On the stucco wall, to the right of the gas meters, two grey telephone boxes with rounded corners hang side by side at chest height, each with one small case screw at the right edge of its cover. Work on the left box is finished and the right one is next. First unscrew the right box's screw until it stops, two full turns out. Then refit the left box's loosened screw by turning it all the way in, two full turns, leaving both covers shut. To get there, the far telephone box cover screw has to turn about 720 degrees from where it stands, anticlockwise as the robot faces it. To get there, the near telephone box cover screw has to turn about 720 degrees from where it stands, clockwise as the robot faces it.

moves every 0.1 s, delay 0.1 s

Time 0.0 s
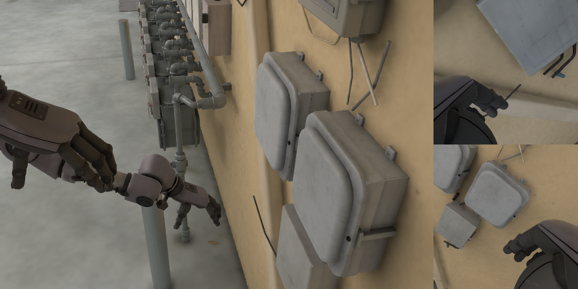C535 R447588358500600500598500520096t515488623i526605624m505606625r484606622l460602603e375499302 L484714459500600500402500480096t515512623i526395624m505394625r484394622l460398603e386635448

hold
Rt507504501i500503499m500501500
Rt537527501i501509496m500509499r500504499
Rt557557487i503525486m500522495r499514495l499505497
Rt549581466i504532477m500538483r497528485l498510493
Rt508586454i503529476m500534480r497530480l496516486
Rt485559465i502514486m500521484l496516484
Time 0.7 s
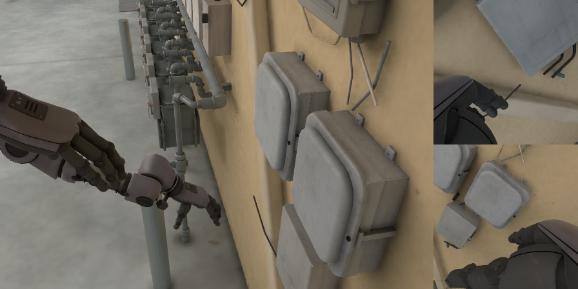C535 R447588358500600500598500520072t575542611i528628612m505631619r482622616l459607600e375499302 L484714459500600500402500480096t515512623i526395624m505394625r484394622l460398603e386635448

Ri500503496m500508492r499509492l498507493
Rt490508497i499495505m500501499l499503497
Rt495494506i497473521m500479514r501489509l500499501
Rt491479512i493440528m500426519r505450521l505477513
Rt481465511i492420518m500400484r508410498l513437508
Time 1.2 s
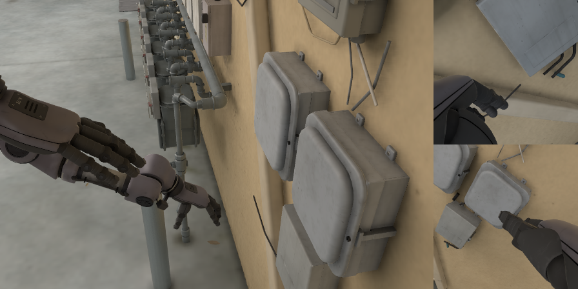C535 R447588358500600500598500520025t560600578i529633608m505646609r480640603l457619590e375499302 L484714459500600500402500480096t515512623i526395624m505394625r484394622l460398603e386635448

Rt470456501i494435503m500423455r507416459l515427478
Rt473465494i497466496m500468456r503454450l510450457
Rt483479494i499488497l503482467
Rt490490497m500499494
Rt496498498i500499500r500500495l500500495
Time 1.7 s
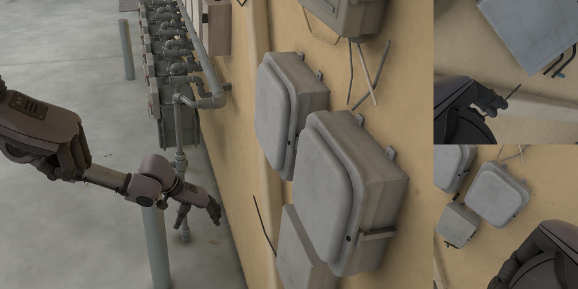C535 R447588358500600500598500520000t527547584i521550625m505544577r489540571l473538565e375499302 L484714459500600500402500480096t515512623i526395624m505394625r484394622l460398603e386635448

Rt499499498i500498499l500500496 L498500500
Rt499499498
L498500499
Ri500502501
Rt499501499i500502501
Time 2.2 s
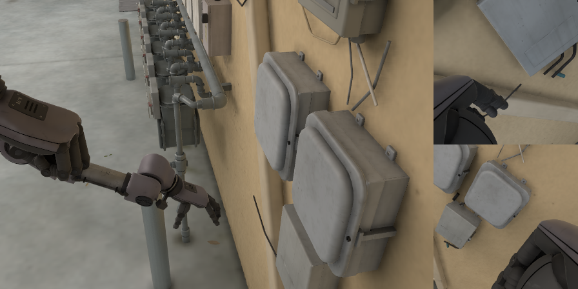C535 R447588358500600500598500520000t522543581i520545624m505543575r489540566l473537560e375499302 L484714459500600500402500480096t515512623i526395624m505394625r484394622l460398603e385635448

hold
hold
B504500500
B516501500
B532502500
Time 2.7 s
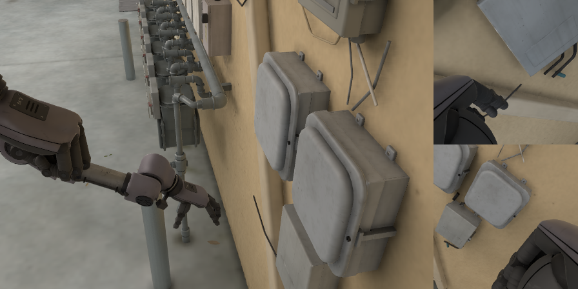C535 R448588358500600500598500520000t521544581i520547624m505543575r489540566l473537560e376499302 L484714459500600500402500480096t515512623i526395624m505394625r484394622l460398603e386635448

B545502500
L502499500500500500500 B485499500
hold
B457498500
L502499501
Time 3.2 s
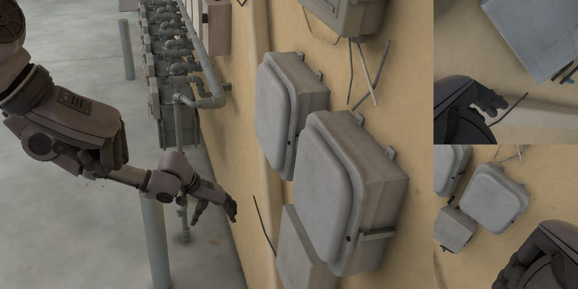C535 R459588361500600500598500520000t521544580i520547624m505543575r489540566l473537560e388499305 L495714462500600500402500480096t515512623i526394624m505394625r484394622l460398603e398635451

B463498500
L499500500
L485508496
B503500500
B502500500
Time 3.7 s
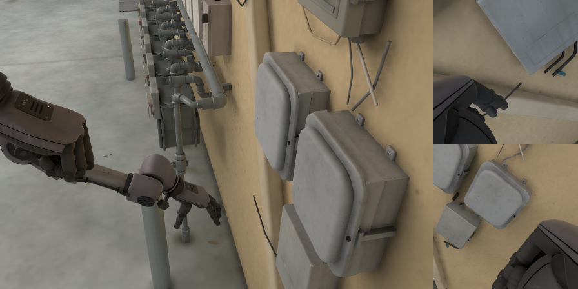C535 R450587359500600500598500520000t521544580i520547624m505543575r489540566l473537559e377499302 L487714460500600501402500480096t515512623i526394624m505394625r484394622l460398603e387635448

R498501499 L495503497500500500500
R500499500 L503497501500500499500 B500500500
L502498500
hold
hold
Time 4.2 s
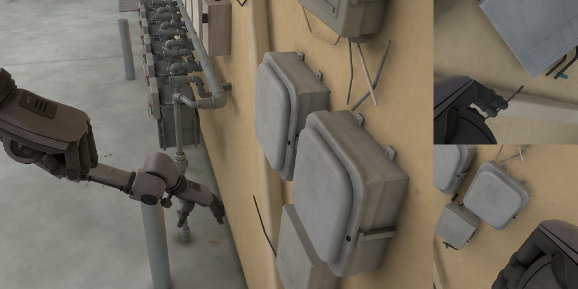C535 R450588358500600500598500520000t521544580i520547624m505543575r489540566l473537559e378499302 L486714460500600500402500480096t515512623i526394624m505394625r484394622l460398603e388635448

hold
R503501499505505503500 L498499505
R505503498512511506500 L496498511
R508505497519517511500 L493498517
R509507497523522515500 L492496522
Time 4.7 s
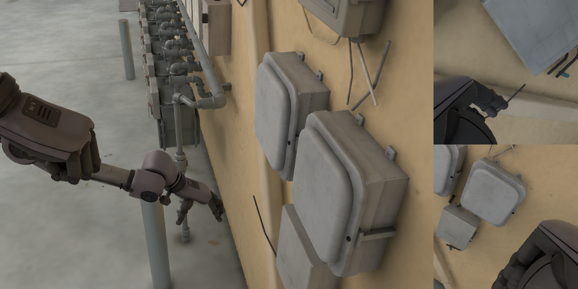C535 R451588358494599512599505509000t521544580i520547624m505543575r489540566l473537559e379503298 L485713463500600500402500480096t515512623i526394624m505394625r484394622l460398603e387636449

R509508496524523517500 L490494523
R508508496525523518500 L488493525
R507509496525522519500 L487492523
R507509496525521520500 L487490523
R507510496525520521500 L486489523
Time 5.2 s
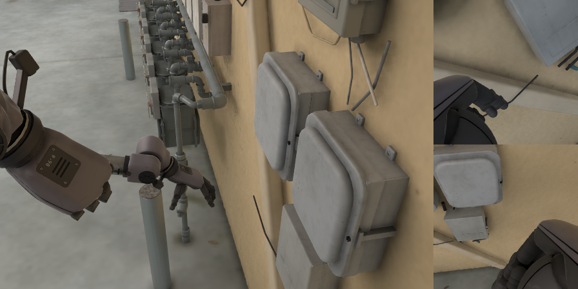C535 R455592358479577560589541479000t521544580i520547624m505543575r489540566l473537559e385528280 L479710475500600500402500480096t515512623i526394624m505394625r484394622l460398603e380641453

R507510496525519521500 L485488523
R507510497525519522500 L484487523
R506511497525518522500 L482486523
R506511497525517522500 L482484522
R507511498526516523500 L480483523
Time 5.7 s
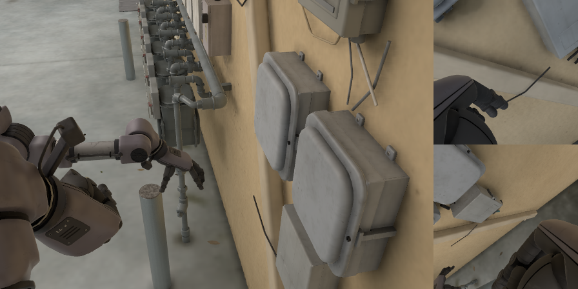C535 R458595358483533593556581482000t521544580i520547624m505543575r489540566l473537559e385559272 L470703487500600500402500480096t515512623i526394624m505394625r484394622l460398603e371646458

R508511498527515524500 L479482522
R508512497527515524500e493546504 L478481522
R508512498527514524500 L478480521
R508512500527513524500 L478479521
R509512502527511524500 L480482518
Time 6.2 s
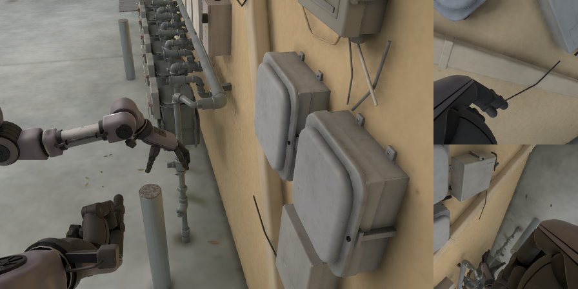C535 R463599357507481598513597518000t521544580i520547624m505543575r489540566l473537559e382588274 L459692498500600500402500480096t515512623i526394624m505394625r484394622l460398603e360650465

R510512502527510524500 L485486513
R510511502528509525500 L490491509
R510511503528508525500 L494494505
R512511504529507524500 L496497503
R513511504529506524500 L498498502
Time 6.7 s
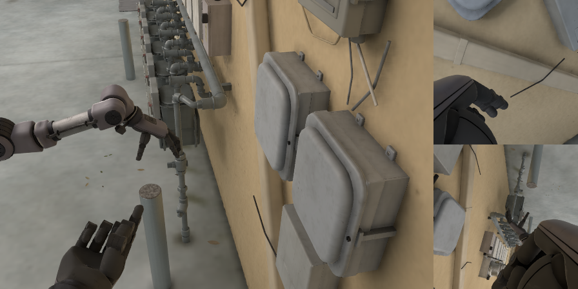C535 R470604357540447575479574563000t521544580i520547624m505543575r489540566l473537559e378617287 L452687504500600500402500480096t515512623i526394624m505394625r484394622l460398603e354651472

R513510504529504524500
R514509504530503524500
R514508505530502524500
R515508504531501524500
R517507503531500523500
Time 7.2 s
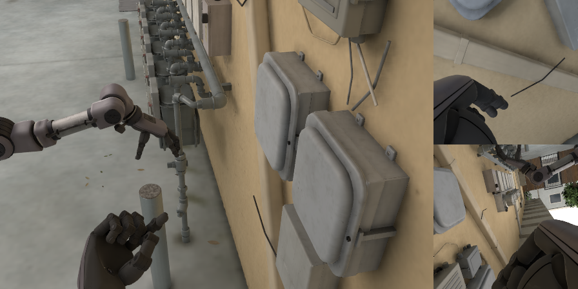C535 R479609358570441540462516591000t521544580i520547624m505543575r489540566l473537559e375636306 L452686504500600500402500480096t515512623i526394624m505394625r484394622l460398603e353651472

R517506502531499522500
R518507501531497522500
R518508500532496522500
R519508500532496521500
R519508500532495520500
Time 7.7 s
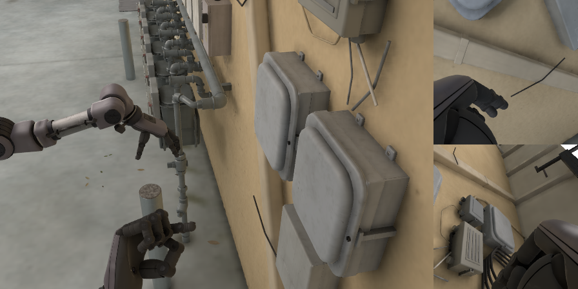C535 R489613358590460515465449579000t521544580i520547624m505543575r489540566l473537559e375646326 L452686504500600500402500480096t515512623i526394624m505394625r484394622l460398603e353651472

R519509500533494520500
R519509500532493519500
R519512501532492519500
R518512503531492518500
R514510504526493515500
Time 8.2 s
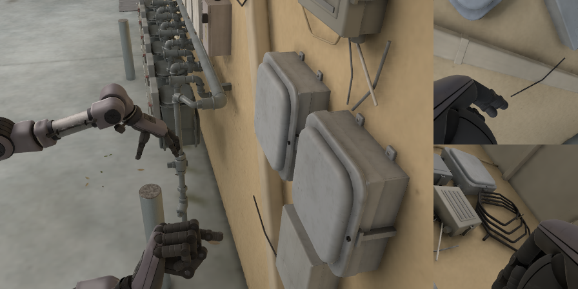C535 R500620358599488512485406530000t521544580i520547624m505543575r489540566l473537559e377650341 L452686504500600500402500480096t515512623i526394624m505394625r484394622l460398603e353651472

R510508504520494511500
R507505503513496507500
R504503503509497505500
R502502502
R501501500502500501500
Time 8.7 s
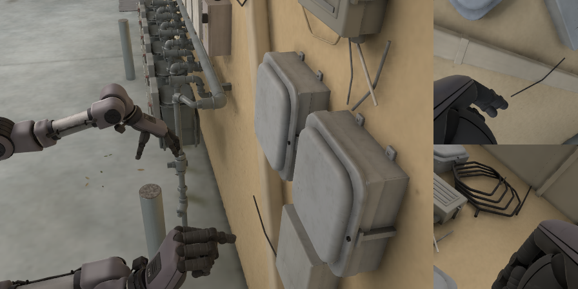C535 R504623361598500520500400501000t521544580i520547624m505543575r489540566l473537559e378650348 L452686504500600500402500480096t515512623i526394624m505394625r484394622l460398603e353651472

hold
R500500500500500500500
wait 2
L500501500
R500505500e499505500 L500505500e500505500
R500513500e499514500 L500513500e500513500
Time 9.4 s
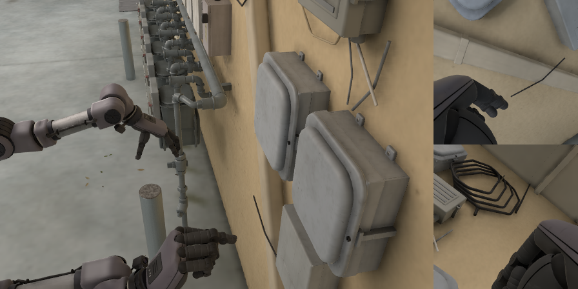C535 R504624361598500520500400500000t521544580i520547624m505543575r489540566l473537559e378650348 L452686504500600500402500480096t515512623i526394624m505394625r484394622l460398603e353651472

R499522500e499520500 L499521500e500520500
R499525500e500521500 L499525500e499521500
R500524500e500521500 L500525500e500521500
R501520500e500521500 L500521500e500521500
R500512500e500518499 L501512500e501518500
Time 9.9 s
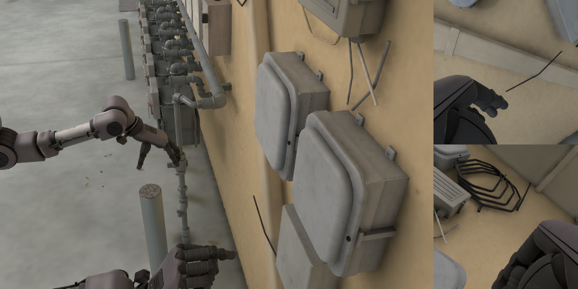C535 R504635361598500520500400500000t521544580i520547624m505543575r489540566l473537559e378660348 L452697504500600500402500480096t515512623i526394624m505394625r484394622l460398603e353660472

hold
hold
L500499500
hold
hold
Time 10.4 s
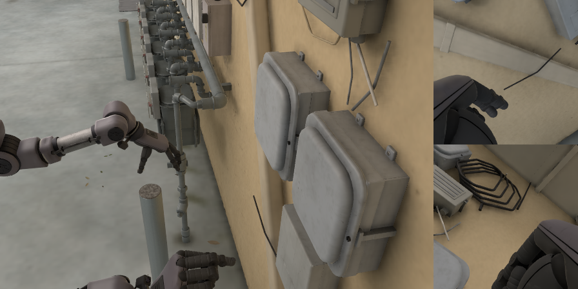C535 R504637361598500520500400500000t521544580i520547624m505543575r489540566l473537559e378664348 L452700504500600500402500480096t515512623i526394624m505394625r484394622l460398603e353664472

B503500500
B514501500
B529502500
B544502500
B553502499
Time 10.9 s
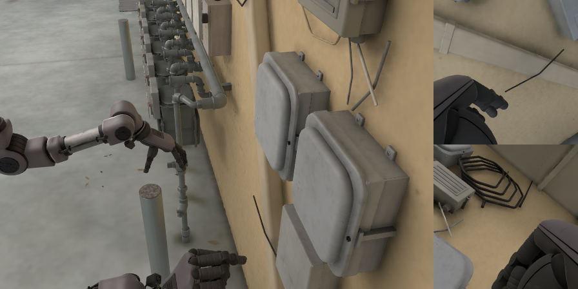C535 R511638363598500520500400500000t521544580i520547624m505543575r489540566l473537559e383664350 L459700506500600500402500480096t515512623i526394624m505394625r484394622l460398603e359664474

R502499500 B557503499
B554503500
B547503500
B535502500
B520501499
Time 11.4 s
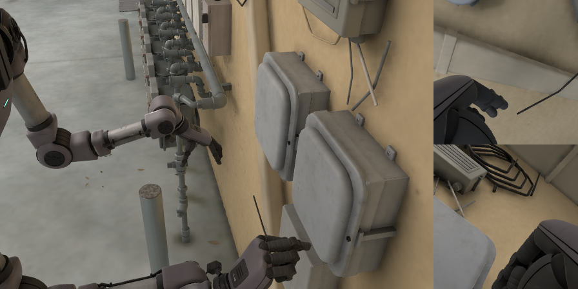C535 R539637369598500519500400500000t521544580i520547624m505543575r489540566l473537559e410664357 L487700513500600500402500480096t515512623i526394624m505394625r484394622l460398603e386664481

hold
hold
hold
hold
hold
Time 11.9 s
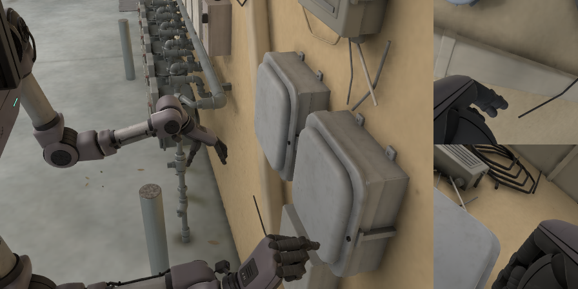C535 R541637370598500519500400500000t521544580i520547624m505543575r489540566l473537559e415664358 L489700513500600500402500481096t515512623i526394624m505394625r484394622l460398603e391664482

hold
R501500500509500502500
R503500500518500503500
R505500501527500505500
R506500501532500506500
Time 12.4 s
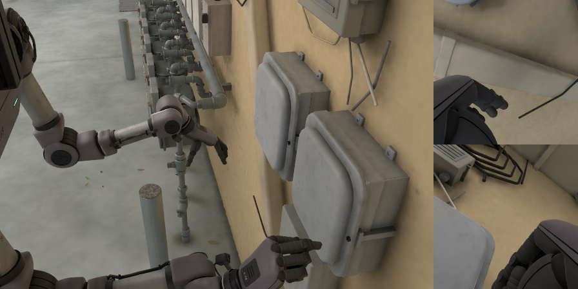C535 R542637369598500519503401483000t521544580i520547624m505543575r489540566l473537559e414664360 L489700513500600500402500481096t515512623i526394624m505394625r484394622l460398603e391664482

R506500501534500507500
R505500502532500506500
R505499503533500506500
R506500503536500507500
R506500502538499508500
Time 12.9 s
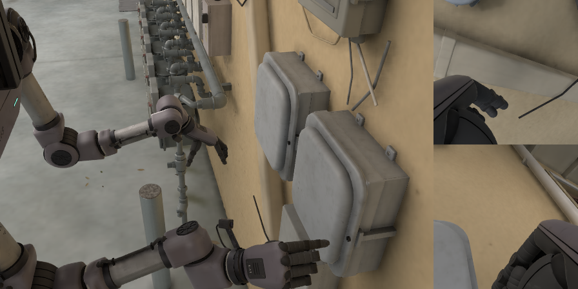C535 R545637370598499519513431429000t521544580i520547624m505543575r489540566l473537559e414664365 L489700513500600500402500481096t515512623i526394624m505394625r484394622l460398603e391664482

R507500502540499508500
R507500503540499508500
R506500504535499507500
R504499503527499506500
R503500501519499504500
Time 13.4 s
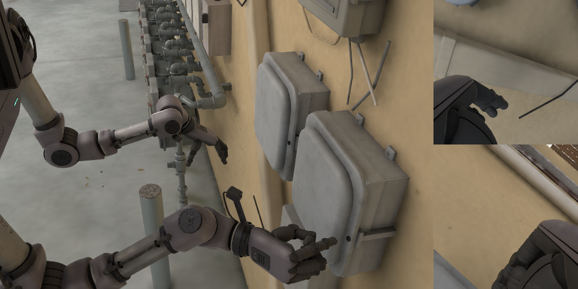C535 R548637372598499519519493402000t521544580i520547624m505543575r489540566l473537559e420663364 L489700513500600500402500481096t515512623i526394624m505394625r484394622l460398603e391664482

R502500500511499503500
R501500500506500502500
R501499500503500501500
hold
hold
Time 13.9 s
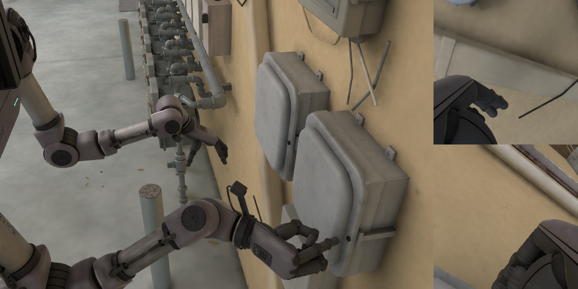C535 R549637372598500520520509402000t521544580i520547624m505543575r489540566l473537559e424662363 L489700513500600500402500481096t515512623i526394624m505394625r484394622l460398603e391664482

hold
R506501502500500499500
R512502504
R512501504
R506500502499500500500
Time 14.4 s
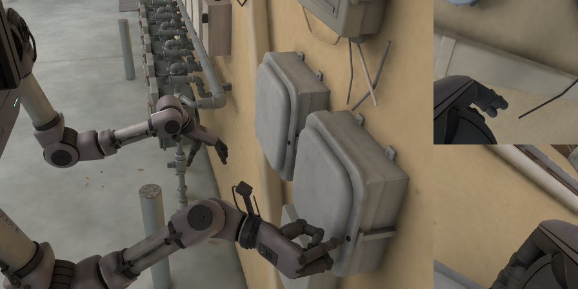C535 R552637373598500520520509402000t521544580i520547624m505543575r489540566l473537559e426661364 L489700513500600500402500481096t515512623i526394624m505394625r484394622l460398603e391664482

R502500502
R502500503
R502500504
R501500503
R500500503
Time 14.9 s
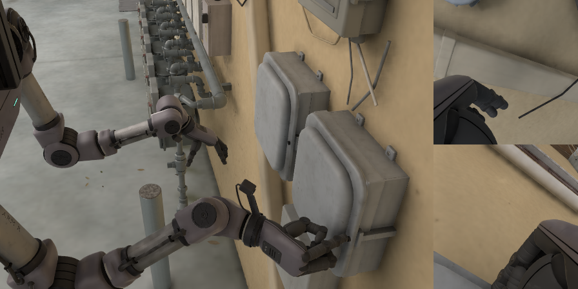C535 R553637374598500520520508402000t521544580i520548625m505543575r489540566l473537559e427661366 L489700513500600500402500481096t515512623i526394624m505394625r484394622l460398603e391664482

R501500504
R503500503
R505500501
R507500499i500496499
R508500499499500500500
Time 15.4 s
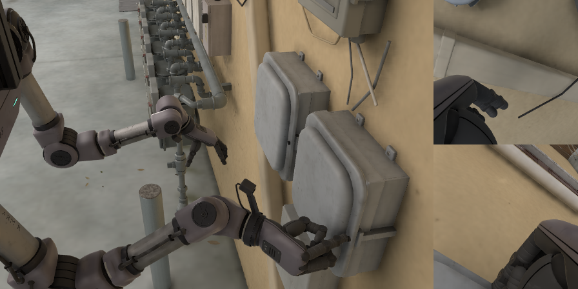C535 R553637374598500520520508402000t521544580i520548625m505543575r489540566l473537559e427661366 L489700513500600500402500481096t515512623i526394624m505394625r484394622l460398603e391664482

R508500500490500498500
R507500501479500496500
R507500501466500494500
R507500501457500492500
R507501502456499492500
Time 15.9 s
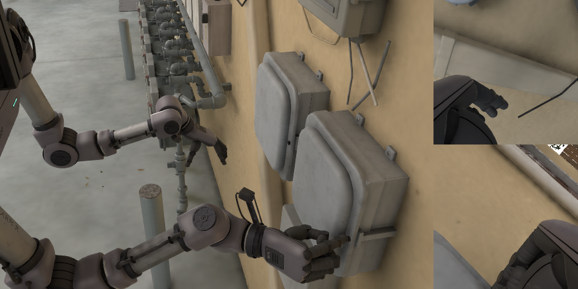C535 R554637372598499519518471406000t521544580i520544623m505543575r489540566l473537559e426661367 L489700513500600500402500481096t515512623i526394624m505394625r484394622l460398603e391664482

R506501502461500494500i500503501
R507501501464500494500i500503501
R507501501466500494500
R507501501466501495500i500502501
R507501501465501494500
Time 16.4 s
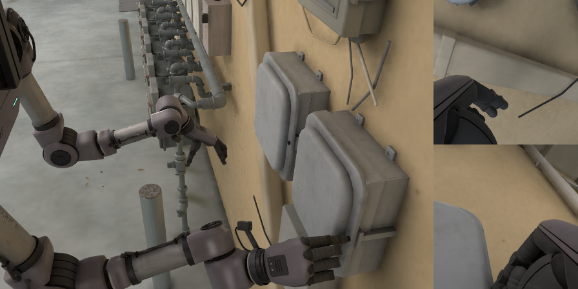C535 R554636372598499520510417446000t521544580i520545624m505543575r489540566l473537559e424662368 L489700513500600500402500481096t515512623i526394624m505394625r484394622l460398603e391664482

R507500501459500493500i500502501
R507499501454500492500i500505502
R507499501451500492500
R507499501450500491500
R507498501449500491500i500505502
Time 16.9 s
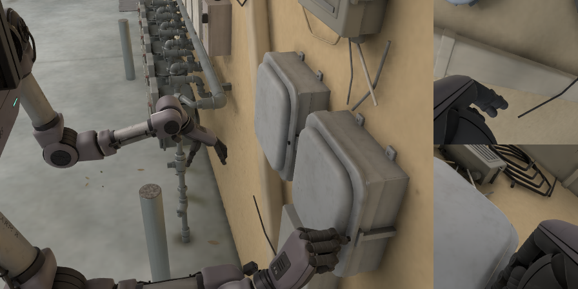C535 R554636372598500520496402521000t521544580i520545624m505543575r489540566l473537559e429660359 L489700513500600500402500481096t515512623i526394624m505394625r484394622l460398603e391664482

R507498501449500490500i500506502
R507499502449500490500
R507499502451500491500
R507500501459500493500
R507500501471500494500
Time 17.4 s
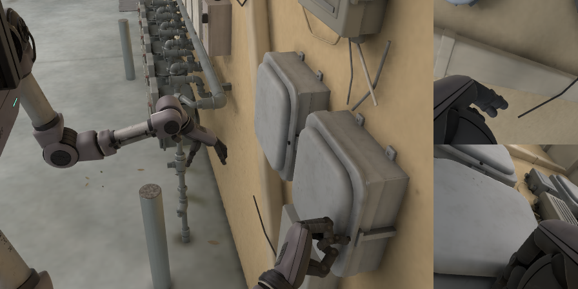C535 R554635372598501520482456588000t521544580i520545624m505543575r489540566l473537559e434654340 L489700513500600500402500481096t515512623i526394624m505394625r484394622l460398603e391664482

R504500500487500497500i501508503
R501501499500501500500
R496501499505500501500
R492500499507500501500i501507502
R491499499514500502500
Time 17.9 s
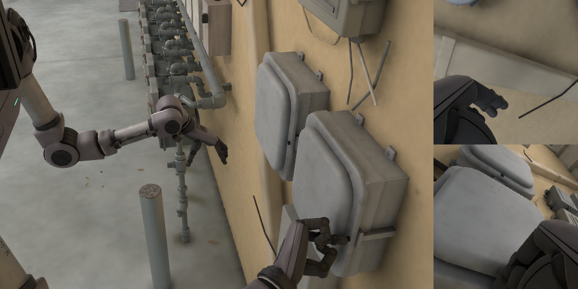C535 R553635372598501520481468593000t521544580i521550625m505543575r489540566l473537559e434653335 L489700513500600500402500480096t515512623i526394624m505394625r484394622l460398603e391664482

R491501499523500504500i500498499
R493501499536500507500i500497499
R495502498546500509500
R497502499552500509500i500502501
R499503500552501509500i500501501
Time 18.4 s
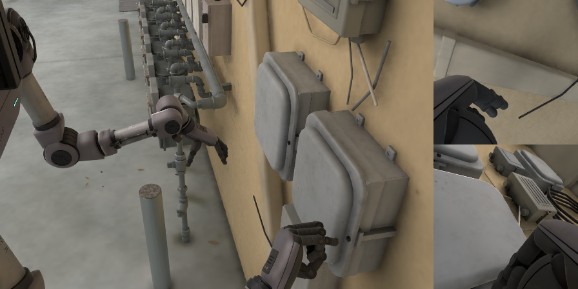C535 R549635371598501521488420558000t521544580i520546624m505543575r489540566l473537559e427658344 L489700513500600500402500481096t515512623i526394624m505394625r484394622l460398603e391664482

R500503500553501510500
R500503500551501510500
R500502500546501509500
R500502501539501508500
R500501501535501507500
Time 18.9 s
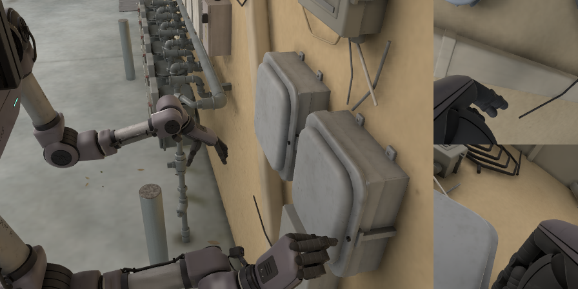C535 R549636371598500521505404474000t521544580i520546624m505543575r489540566l473537559e421663363 L489700513500600500402500481096t515512623i526394624m505394625r484394622l460398603e391664482

R500501502533501506500
R500501502531500506500
R500501501532500506500
R500501501535499507500
R500502502541499508500
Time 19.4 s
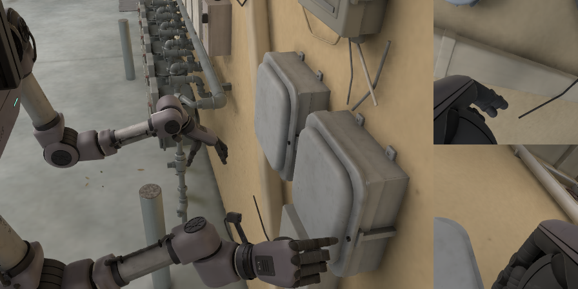C535 R549636371598499519514437424000t521544580i520546624m505543575r489540566l473537559e418663366 L489700513500600500402500481096t515512623i526394624m505394625r484394622l460398603e391664482

R500501503545499509500
R500501503548499510500
R500500503547499510500
R500500503539499508500
R500500502526499505500
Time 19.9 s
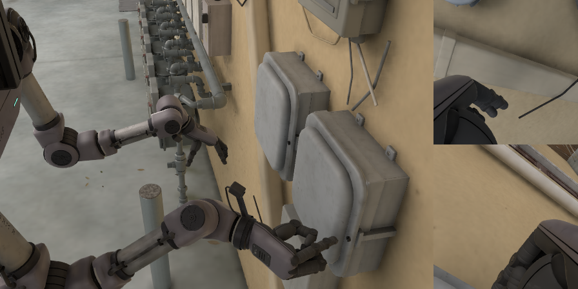C535 R548637372598499519519516403000t521544580i520546624m505543575r489540566l473537559e423662364 L489700513500600500402500481096t515512623i526394624m505394625r484394622l460398603e391664482

R500501501512499503500
hold
hold
R508499500
R515499501
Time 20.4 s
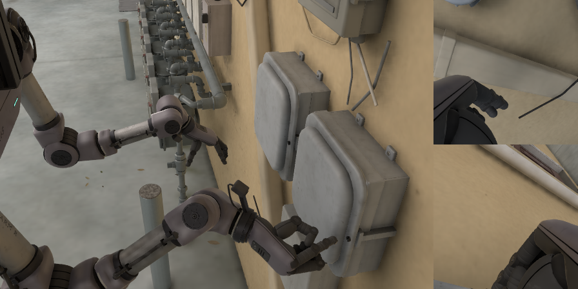C535 R548637373598500520519532407000t521544580i520546624m505543575r489540566l473537559e426661361 L489700513500600500402500481096t515512623i526394624m505394625r484394622l460398603e391664482

R514499501
R507500501
R502500502
R502500503
R502499504i500502501
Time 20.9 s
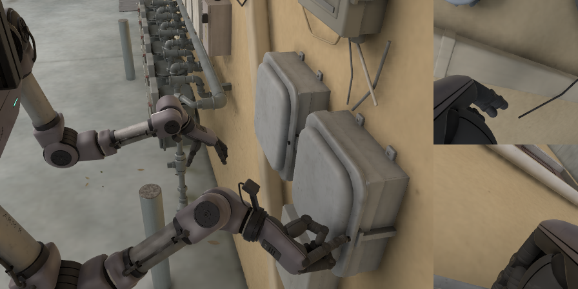C535 R553637373598500520519532407000t521544580i520546624m505543575r489540566l473537559e430660362 L489700513500600500402500481096t515512623i526394624m505394625r484394622l460398603e391664482

R502499504
R501499504
hold
R504499502
R506499501
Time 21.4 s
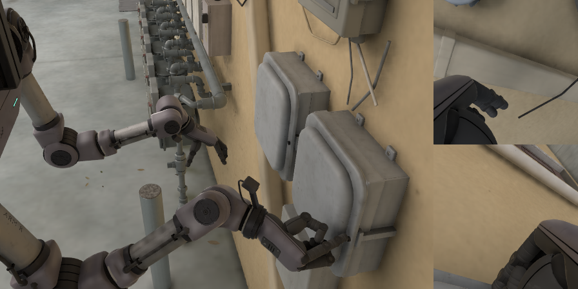C535 R553636374598500520519532407000t521544580i521549625m505543575r489540566l473537559e430660364 L489700513500600500402500481096t515512623i526394624m505394625r484394622l460398603e391664482

R508500500i500499500
R509500500498500499500i500499500
R508500501489500498500
R508500502477500496500i500503501
R508500501463500493500
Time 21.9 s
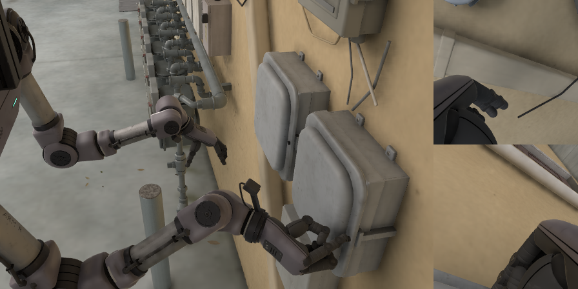C535 R554637373598500519519522404000t521544580i520544623m505543575r489540566l473537559e430660364 L489700513500600500402500481096t515512623i526394624m505394625r484394622l460398603e391664482

R507500501453499491500i500505502
R507500502451499491500i501506503
R507500502454500492500i501507503
R507501501459501493500
R508501501463501494500
